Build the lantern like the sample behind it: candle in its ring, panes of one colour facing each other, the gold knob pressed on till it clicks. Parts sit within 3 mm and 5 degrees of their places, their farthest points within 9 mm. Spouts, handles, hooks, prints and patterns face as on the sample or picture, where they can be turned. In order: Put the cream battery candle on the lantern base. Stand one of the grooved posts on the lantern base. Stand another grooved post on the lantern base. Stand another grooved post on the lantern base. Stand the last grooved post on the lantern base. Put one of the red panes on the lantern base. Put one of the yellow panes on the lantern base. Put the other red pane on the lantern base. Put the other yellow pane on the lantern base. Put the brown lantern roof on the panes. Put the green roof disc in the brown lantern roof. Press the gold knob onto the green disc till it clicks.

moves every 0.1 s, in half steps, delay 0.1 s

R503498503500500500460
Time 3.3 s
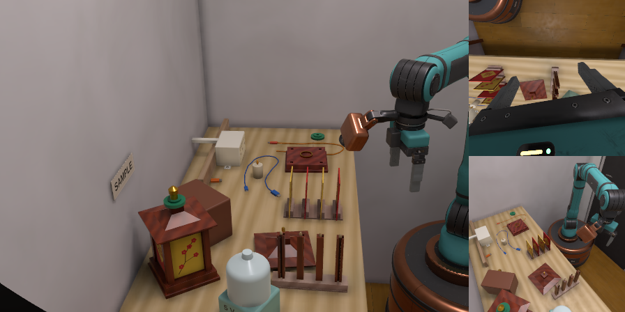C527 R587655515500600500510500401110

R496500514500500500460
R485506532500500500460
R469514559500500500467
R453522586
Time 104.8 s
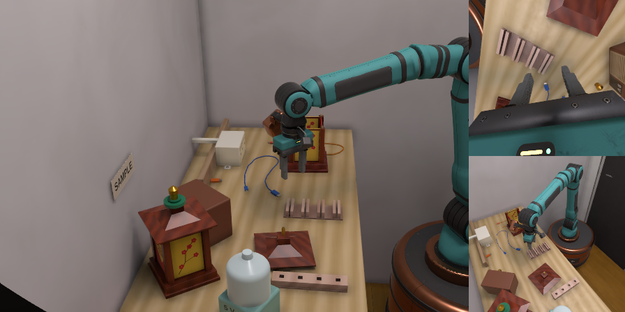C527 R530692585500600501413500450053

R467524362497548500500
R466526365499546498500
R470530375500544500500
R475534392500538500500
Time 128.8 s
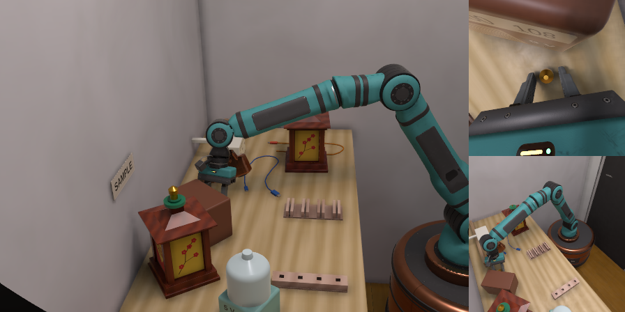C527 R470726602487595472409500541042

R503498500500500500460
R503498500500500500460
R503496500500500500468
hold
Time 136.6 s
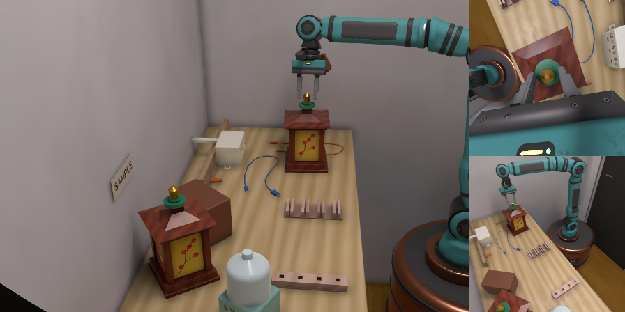C527 R551667674492595470404500527042

R502450499503500500500
R504424502516500497500
R508408503530500492528
R521396503542500487500
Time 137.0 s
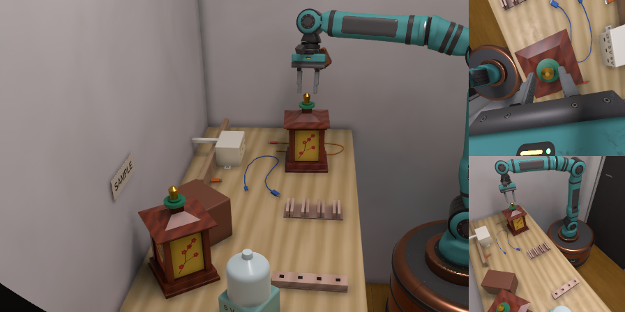C527 R551660675492596472404500527042

R538396498545500487500
R562406488536500490500
R578422480523500493500
R578444477
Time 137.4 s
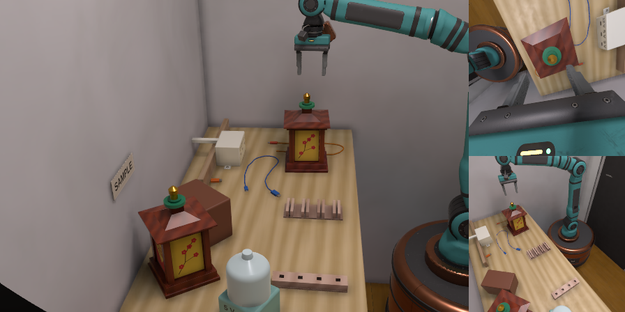C527 R556644675499600495404500527070

R567462479504500499500
R542480484
R522490492
hold
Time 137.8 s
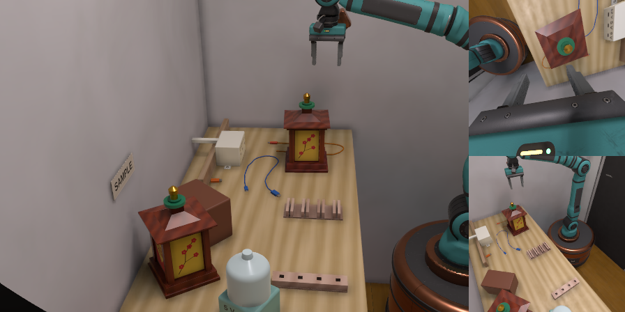C527 R567637672500600500404500528070

hold
hold
hold
hold
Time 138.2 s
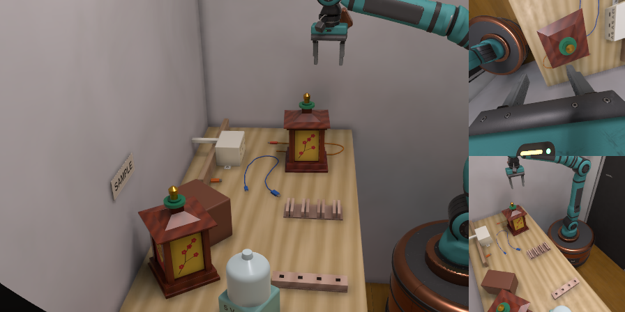C527 R568636671500600500404500528070

hold
hold
hold
hold
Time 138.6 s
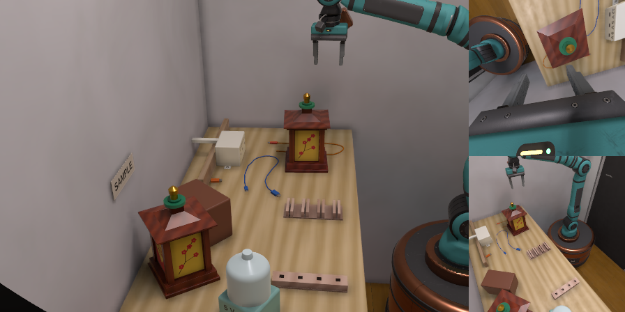C527 R568636671500600500404500528070

done
